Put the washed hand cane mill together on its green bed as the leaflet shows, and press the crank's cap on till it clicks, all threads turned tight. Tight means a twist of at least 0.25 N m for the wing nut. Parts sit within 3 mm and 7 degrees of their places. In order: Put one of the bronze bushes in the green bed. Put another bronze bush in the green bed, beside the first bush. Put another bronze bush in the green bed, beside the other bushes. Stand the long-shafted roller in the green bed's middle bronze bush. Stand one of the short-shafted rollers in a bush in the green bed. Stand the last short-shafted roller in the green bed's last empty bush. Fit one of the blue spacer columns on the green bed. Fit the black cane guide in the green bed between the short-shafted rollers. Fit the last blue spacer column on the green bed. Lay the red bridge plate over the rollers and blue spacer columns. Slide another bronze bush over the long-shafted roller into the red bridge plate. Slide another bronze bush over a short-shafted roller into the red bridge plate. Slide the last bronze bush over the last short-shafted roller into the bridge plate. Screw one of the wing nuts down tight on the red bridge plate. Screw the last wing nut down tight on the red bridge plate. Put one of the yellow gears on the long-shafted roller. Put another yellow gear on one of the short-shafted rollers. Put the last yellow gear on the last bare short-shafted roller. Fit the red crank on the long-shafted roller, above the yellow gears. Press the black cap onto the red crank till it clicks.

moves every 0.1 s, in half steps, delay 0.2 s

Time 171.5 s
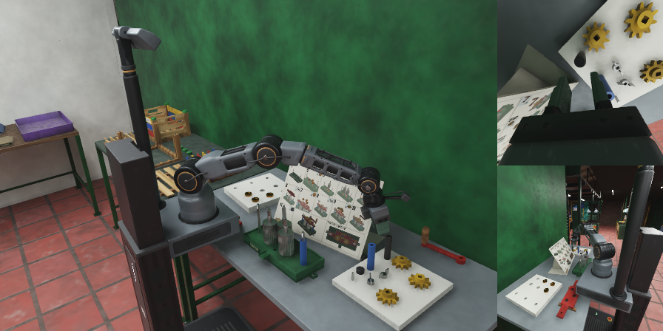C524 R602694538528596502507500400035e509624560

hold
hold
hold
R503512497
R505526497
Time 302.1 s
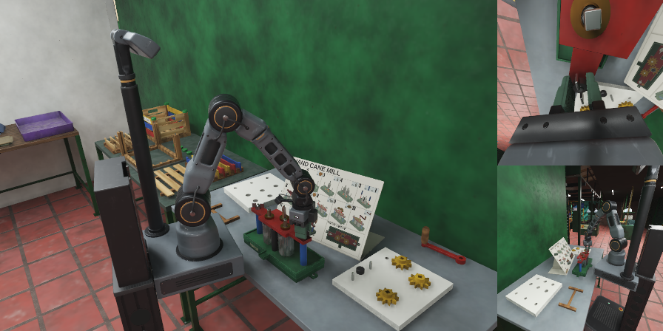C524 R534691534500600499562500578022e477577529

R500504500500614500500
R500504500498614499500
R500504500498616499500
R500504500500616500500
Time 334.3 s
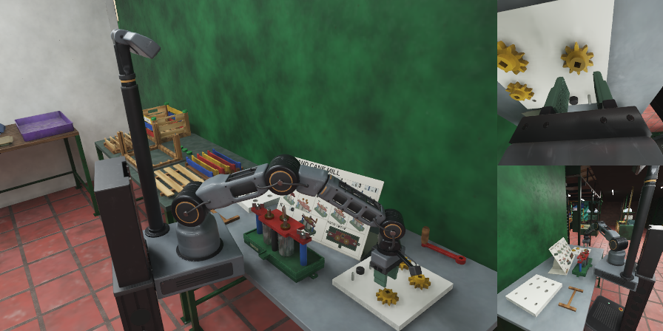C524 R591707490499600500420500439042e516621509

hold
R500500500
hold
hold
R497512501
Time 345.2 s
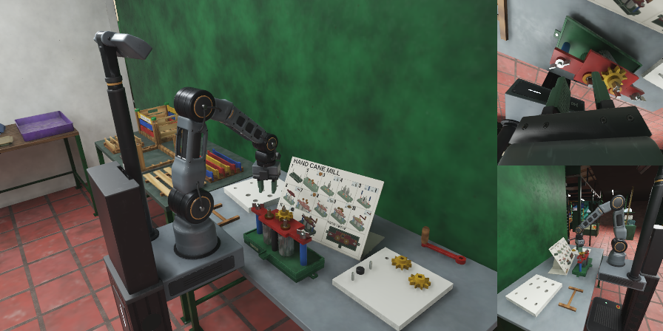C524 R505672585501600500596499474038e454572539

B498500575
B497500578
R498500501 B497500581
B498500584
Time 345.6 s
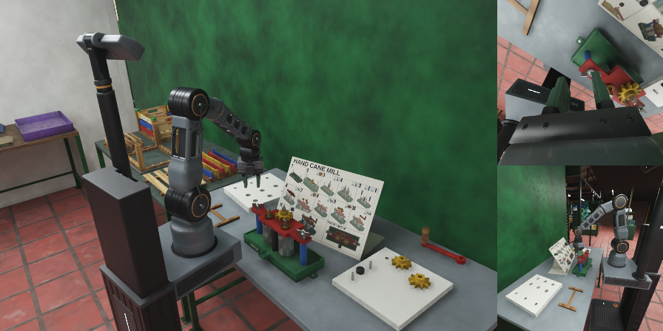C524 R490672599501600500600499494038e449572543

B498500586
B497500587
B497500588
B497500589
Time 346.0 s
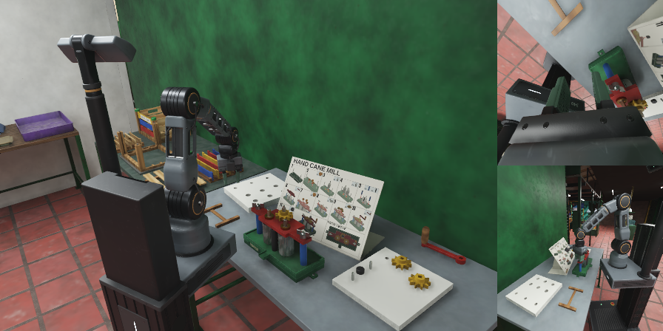C524 R468672610501600500598499518038e442572546

B497500589
B497500589
B497500588
B498500587
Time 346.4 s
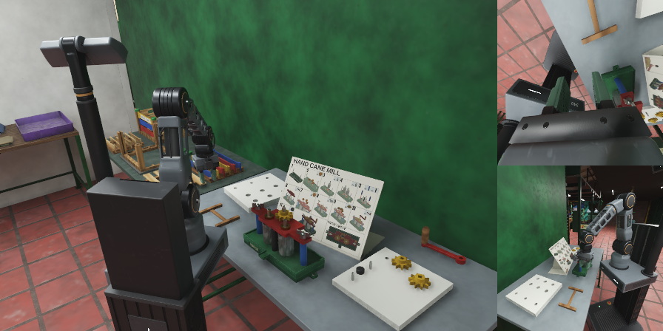C524 R443672616500600500591499542038e434572547

B498500585
B497500583
B497500580
B498500577
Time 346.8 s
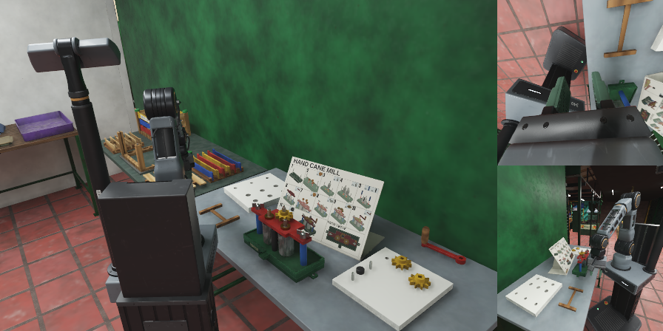C524 R418672616500600500577499564038e426572547

B498500574
B497500570
B497500565
R502500501 B498500560
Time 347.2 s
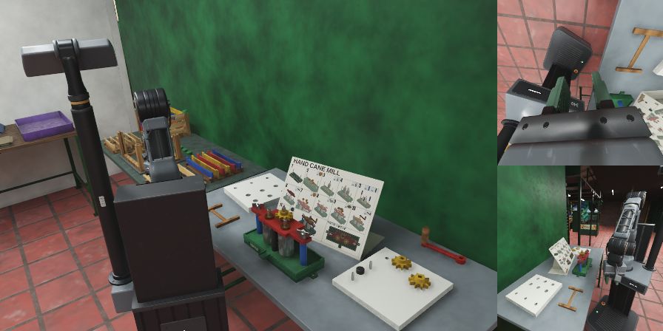C524 R396672610500600501561499580038e419572545

B499500555
B499500550
B498500545
B498500539
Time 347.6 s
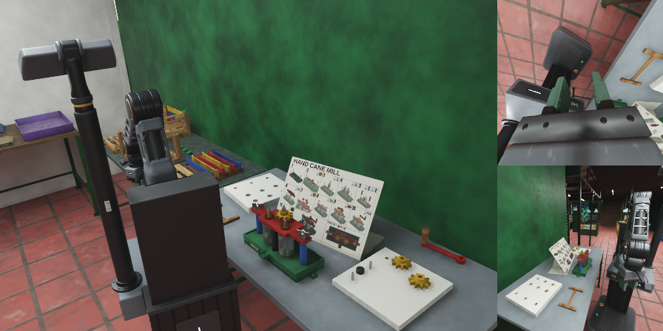C524 R379672602500600501545499589038e415572542

B499500534
B499500527
R502500501 B499500521
B500500515
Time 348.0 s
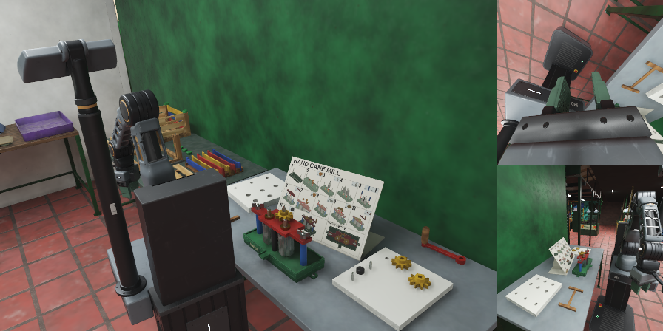C524 R370672595500600501534499594038e412572540

B500500509
B499500502
B496500494
B492500487
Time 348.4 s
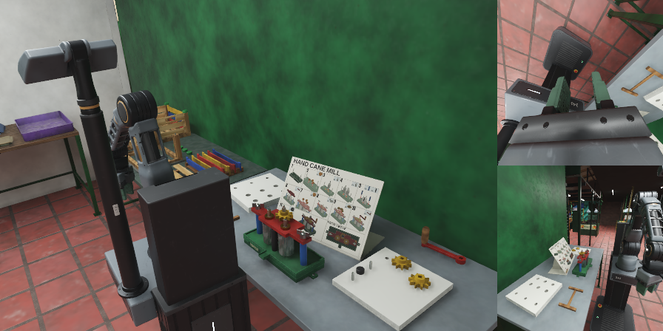C524 R366672592500600501530499595038e411572538

B487500479
B482500472
R503498500 B478501464
B473501458
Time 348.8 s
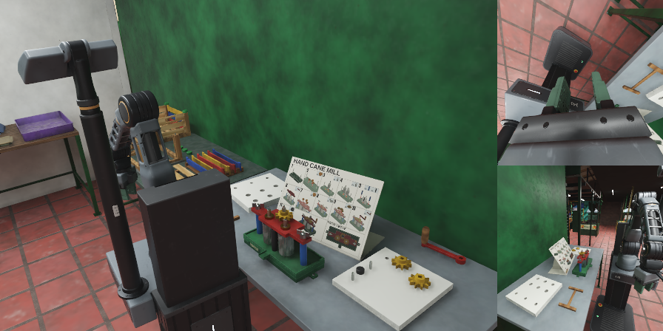C524 R370672591500600501533499594038e413572536

R502500501 B469501452
B465502447
B461502439
B458503435
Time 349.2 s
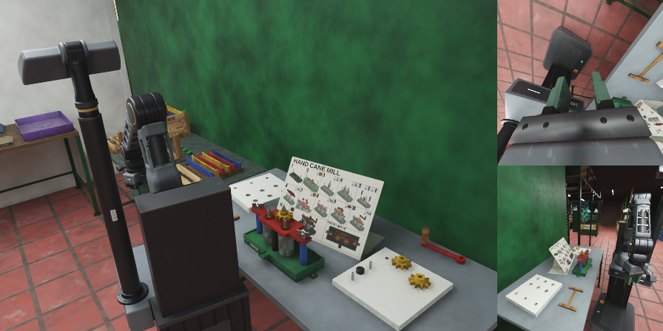C524 R385672588500600500544500590038e421572528

B455503431
B452503427
B449503424
B448504419
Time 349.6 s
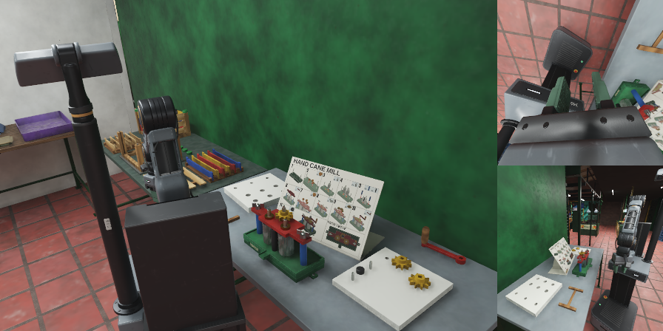C524 R408672580500600501560499580038e432572514

R502500501 B446504416
B445505415
B444505415
B444505414
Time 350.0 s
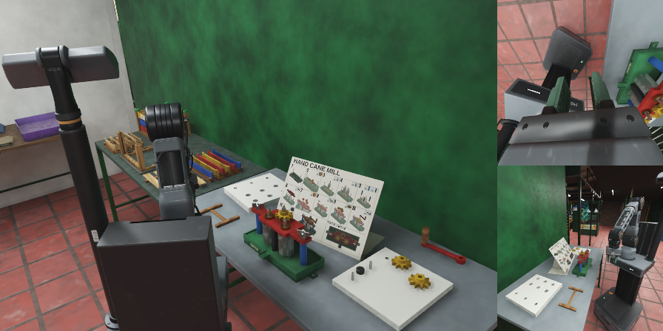C524 R434672563500600500577500564038e441572494

B444505416
B445505416
B446505418
B447504420
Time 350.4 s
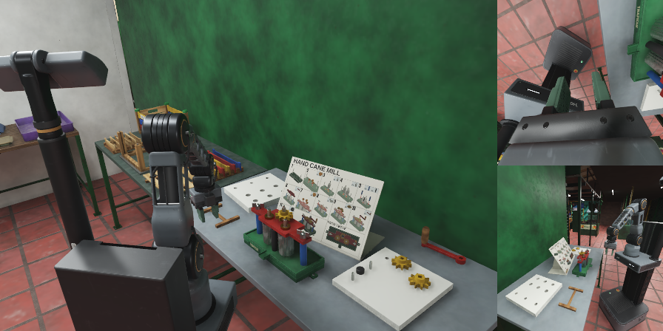C524 R456672538500600500591500542038e446572469

B449504423
B451504425
R498500501 B454504429
B457503434
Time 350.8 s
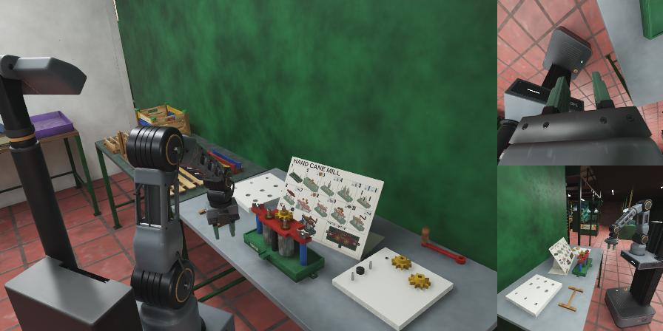C524 R471672511500600500598499519038e444572446

B460503440
B464503445
B468502451
B472502459
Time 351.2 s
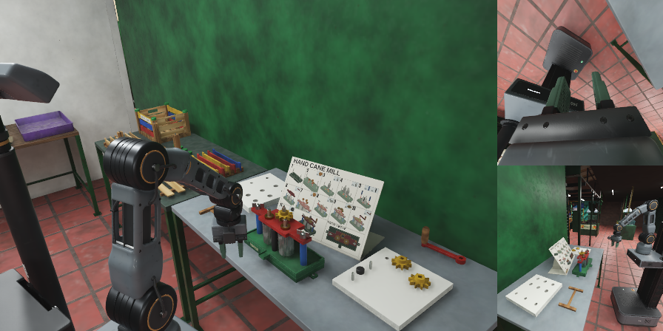C524 R477672485501600500600499499038e439572428

B476502466
B480501473
R500500503 B485501481
B490501486
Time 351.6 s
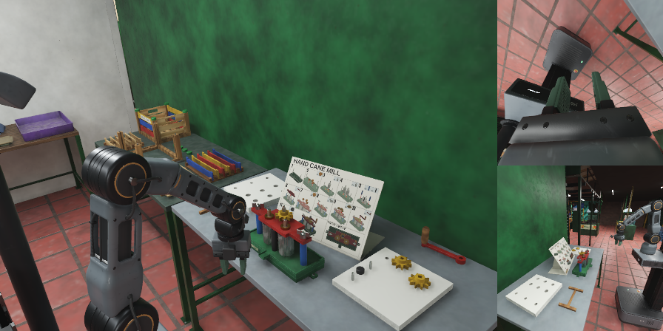C524 R479672468501600500599499485038e433572416

B495501492
B501501497
B509501498
B518501497
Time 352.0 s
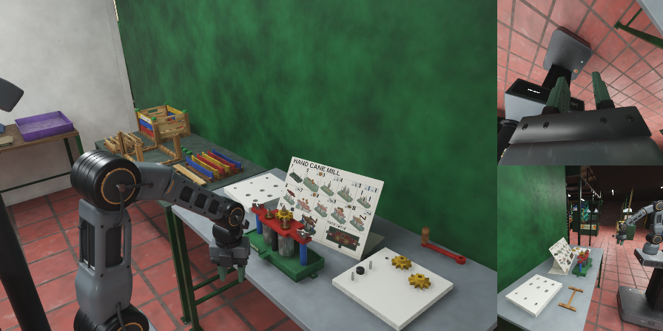C524 R478672462501600500598499481038e430572412

B527501493
B535500490
B542500489
B549500491
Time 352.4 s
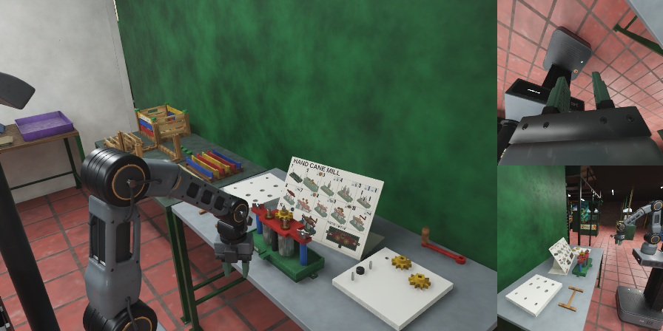C524 R482671468501600500599499483038e435572417

B556499492
B561499492
B565499494
B569499495
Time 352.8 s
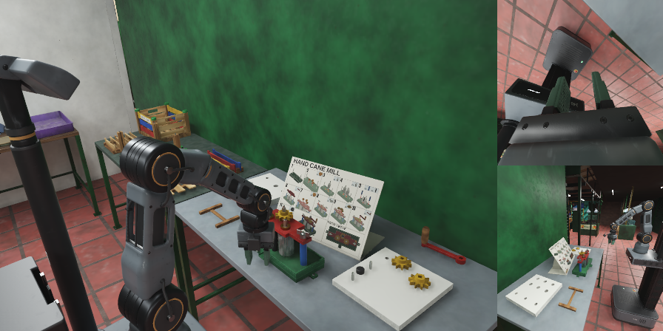C524 R498671480501600500598499482038e451572429

B572498495
B573498496
B573498498
B572498500
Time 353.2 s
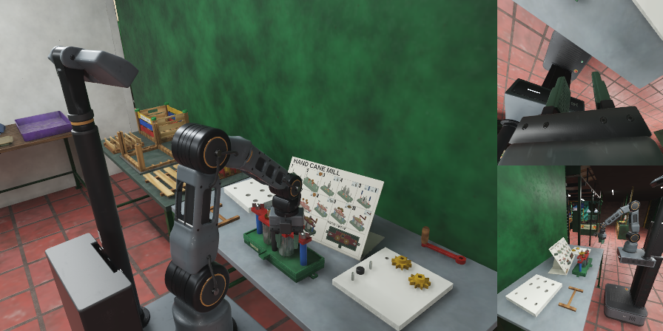C524 R521672497501600500598499481038e473572447

B570498500
B567499502
B562499503
B557499502
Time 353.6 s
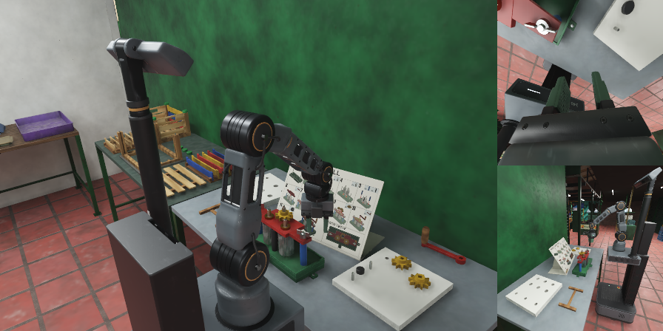C524 R546672516501600500598499481038e497572466

B551499502
B545499502
B537499503
B529499502
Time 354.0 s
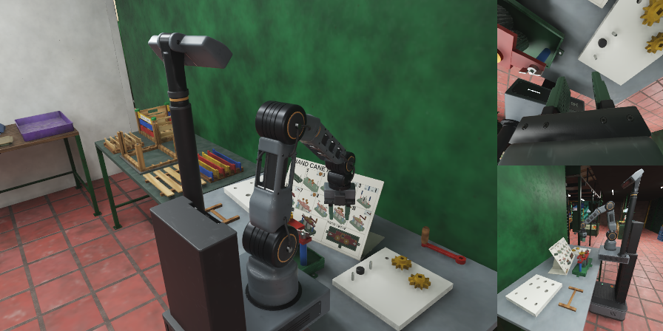C524 R565672531501600500598500481038e516572481

B520499503
B511499502
hold
hold
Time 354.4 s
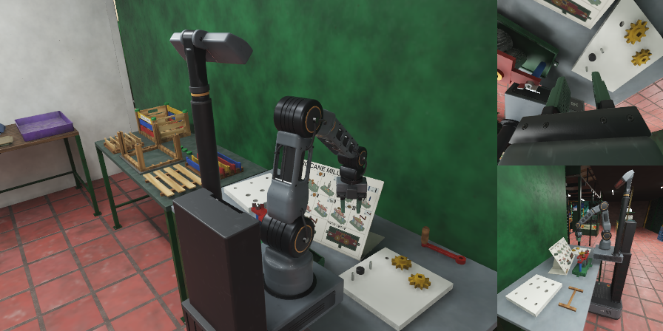C524 R575672539500600500598500481038e526572489

hold
hold
R511510498 B500500500
R525522492
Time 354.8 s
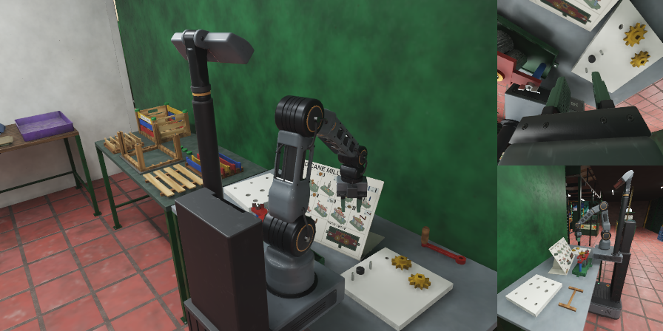C524 R575672540501600500598499481038e527572490

R543538489500502500500
R559550486500502500503
R571560484500502500500
R575564483500502500500
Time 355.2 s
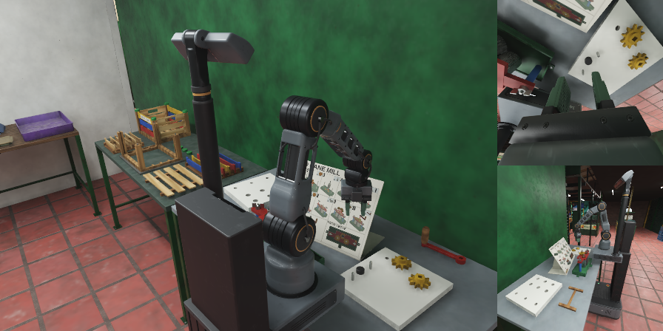C524 R580676539500600500598500481038e531573493

R575566480500504500500
R577566479
R578568480
R578566483502502499500
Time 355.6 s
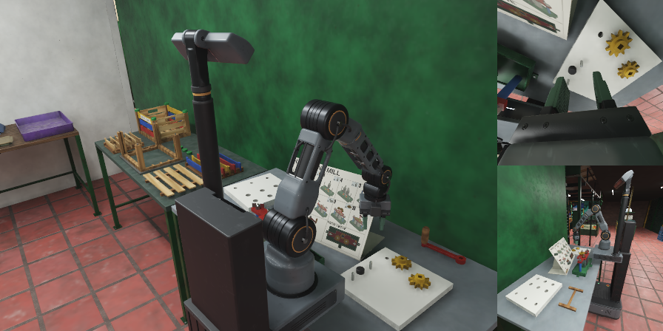C524 R595689535500600500598500479041e546579500

R572562483500504500500
R565556484499504498503
R546544489
R525530495
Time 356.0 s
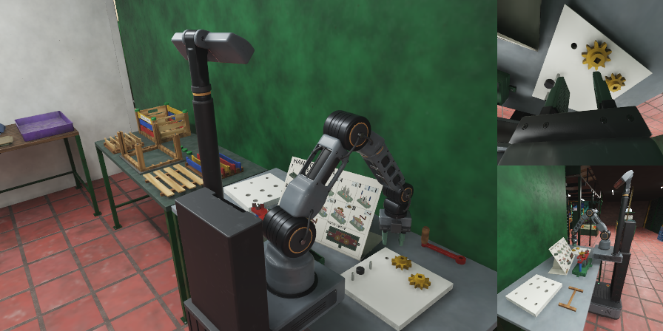C524 R611703531499600500597501477041e561590504

R509516498
hold
hold
hold
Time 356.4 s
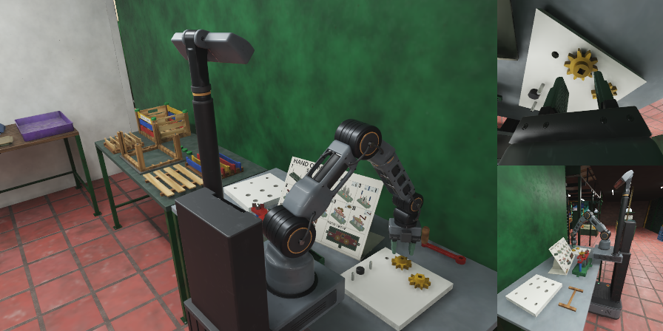C524 R618711529500600500597500476044e568596505

hold
R503510500
R504524502
R504534502
R501538502
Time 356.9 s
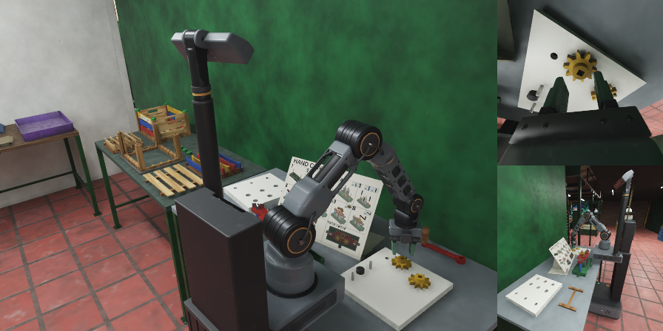C524 R618712529500600500597500476044e568596505

R500532500
R500524500
hold
R500504500
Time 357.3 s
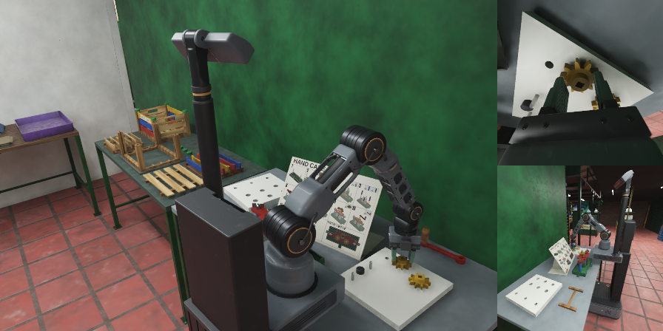C524 R618719529500600500597500476044e572601507

hold
R500500500500500500472
hold
hold
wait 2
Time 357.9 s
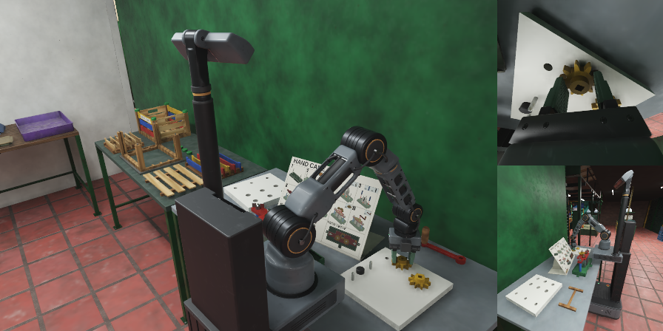C524 R618720529500600500597500476040e572602507

hold
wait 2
R500492500
R497482500
R487460503500504500500
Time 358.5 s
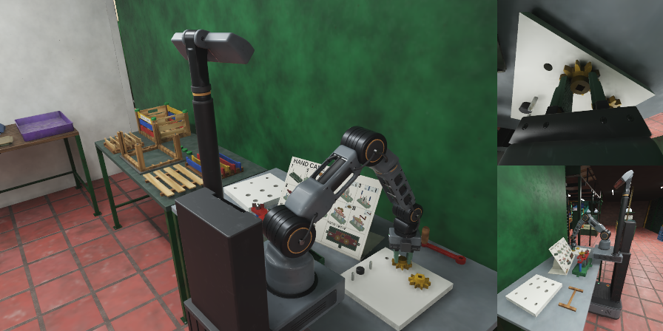C524 R618720529500600500597500476029e572602507

R469444510500510500500
R445438521500518500500
R421444528500526500500
R410448530500530500500
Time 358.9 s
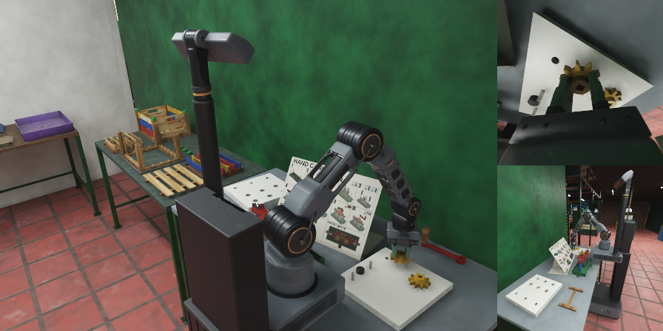C524 R616713530500600500596500473029e568596506

R405450531500530500500
R407452533501530502500
R407452533501530502500
R407454533498532501500
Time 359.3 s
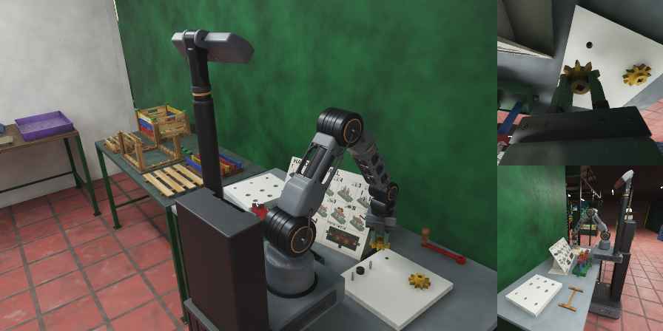C524 R598702537501600500589499454029e554585506

R407454533498534501500
R407454533500534500500
R407454533501532502500
R405456534501532502500
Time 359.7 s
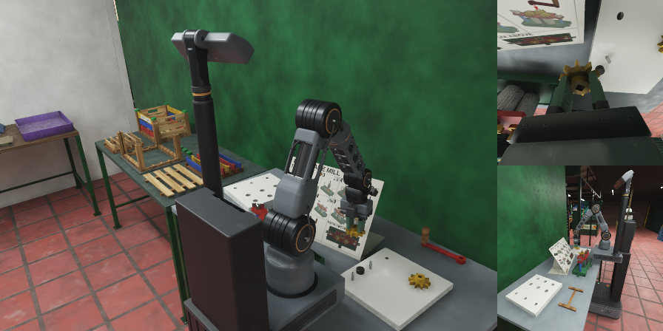C524 R578692544501600499576499435029e539578503

R407456536500532500500
R407454533500532500500
R407454533501532502500
R408454534500532503500
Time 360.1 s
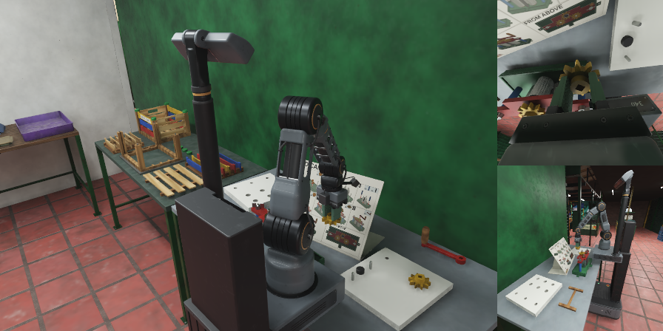C524 R558683551501600500559499419029e527574498

R407456536498532501500
R405464537500534500500
R402476537500534500500
R401486538501534502500
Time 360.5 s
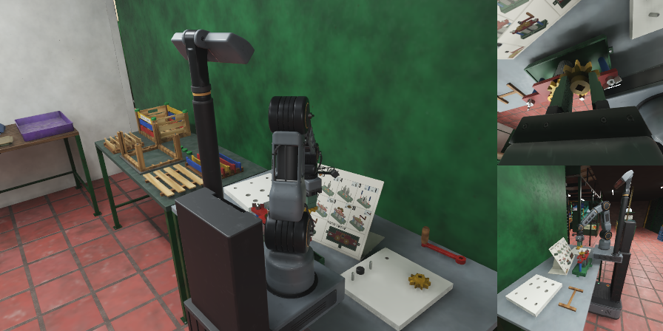C524 R538673558500600500538499408029e520572493

R401496538501534502500
R410510533501532502500
R426524527500526500500
R455532518500516500500
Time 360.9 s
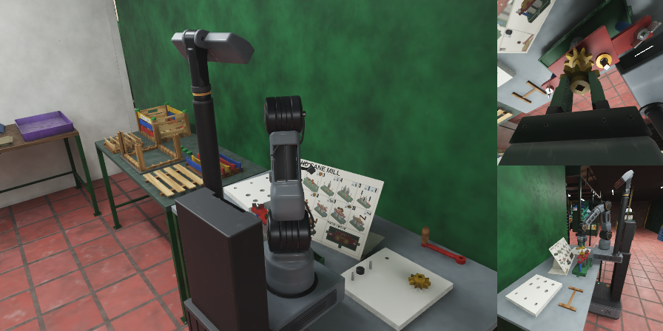C524 R518670566501600500514500401029e516572495

R479532510
R495520504
R500506500
hold
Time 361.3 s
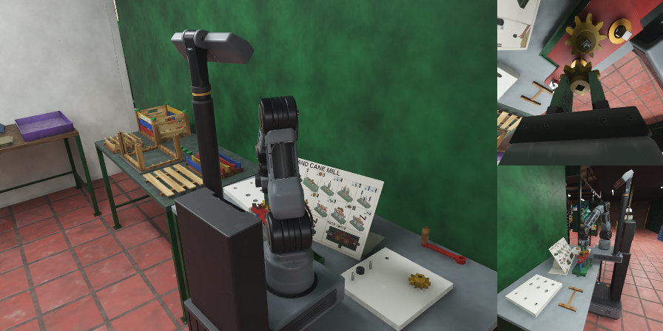C524 R507676570501600500502500400029e514574502

hold
hold
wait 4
R496506501501500502500
R493512501503500503500
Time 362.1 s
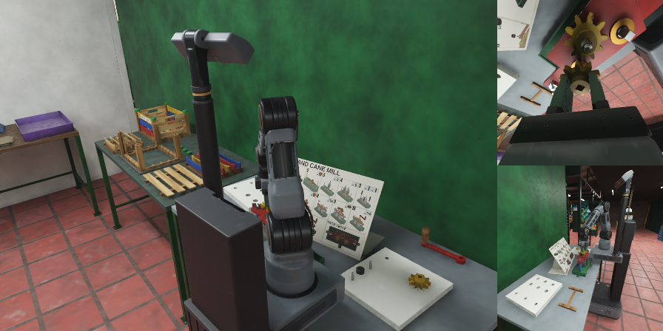C524 R507677570500600500502500400029e514574503

R493516501
R497514500
R500508500
R500502500
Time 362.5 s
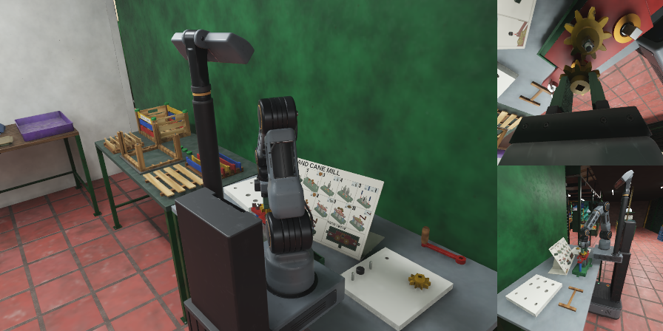C524 R505680570499600501502501400029e513575504

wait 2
R500506500
R500514500
R500518500
R500516500
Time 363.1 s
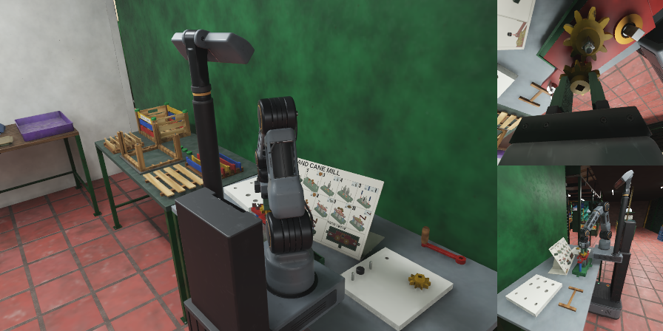C524 R506681570499600501502501400029e513575505

R500516500
R500514500
R500508500
hold
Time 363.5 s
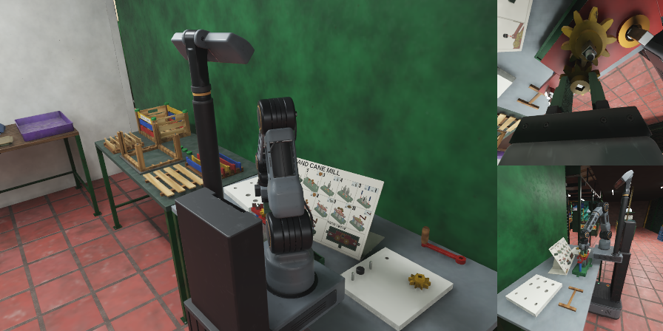C524 R506685570499600501502501400029e513576508

hold
R500502500500500500510
R500502500500500500509
hold
hold
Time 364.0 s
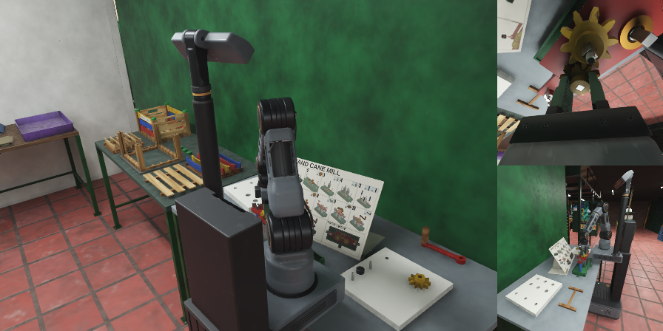C524 R506686570499600501502501400029e513577509

hold
R499500498
R500490500
R500474500
R510456497
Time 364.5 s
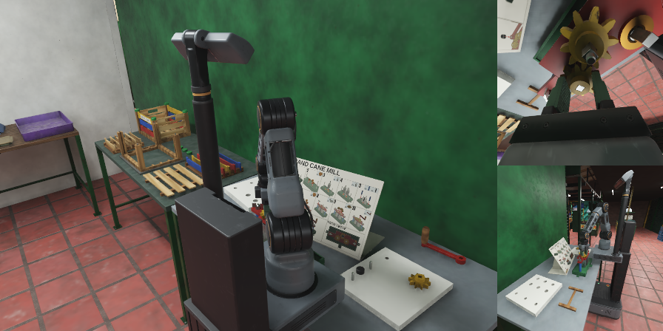C524 R506686570499600501502501400038e513577509

R528444486500498500500
R554450474500494500500
R581472459498488501500
R597494453498486501500
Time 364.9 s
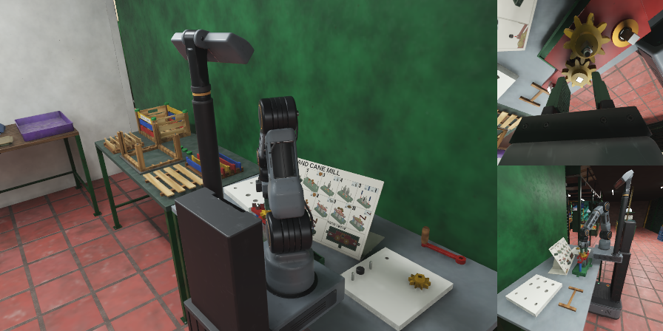C524 R508678569499600501502501400038e514574502

R601508452500486500500
R600520454499488498500
R599528452499488498500
R599534452499488498500
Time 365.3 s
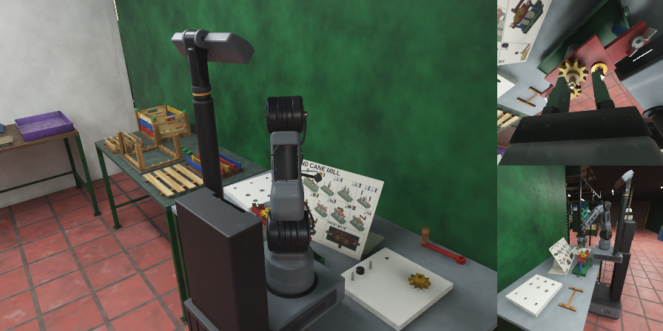C524 R527675560498600501511501401038e518572493

R597536451499488498500
R597536451499488498500
R596534449500486497500
R593534446500486497500
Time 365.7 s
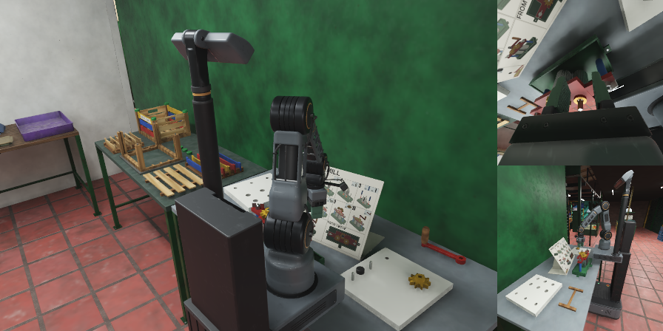C524 R548681550498600500520501402038e523572494

R592536445499486498500
R592536445500486500503
R594536443500486500500
R594534443500486497500
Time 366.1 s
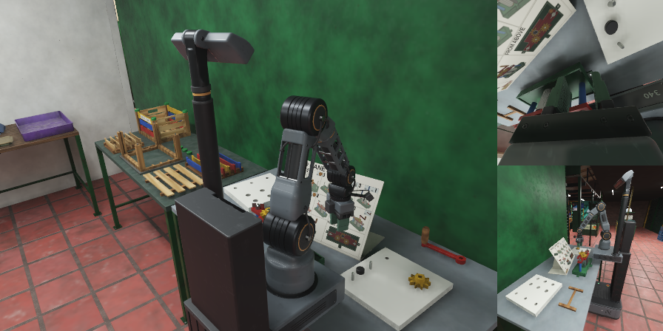C524 R568689539499600500529501404038e532574496

R594534443500486497500
R595534445499488498500
R596536443499488498500
R594536443499486498500
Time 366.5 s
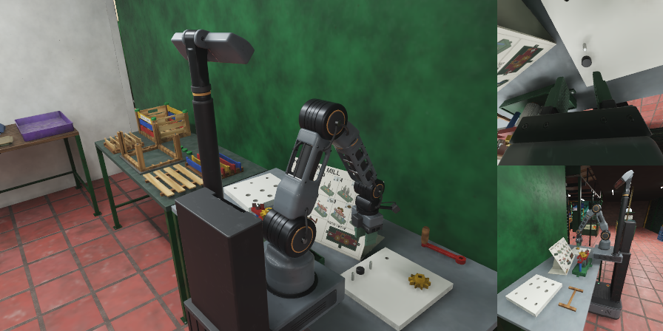C524 R587696526499600501539501408041e544578497

R594536443500486497500
R592534445500488497503
R588532448499488498500
R571530457499490498500
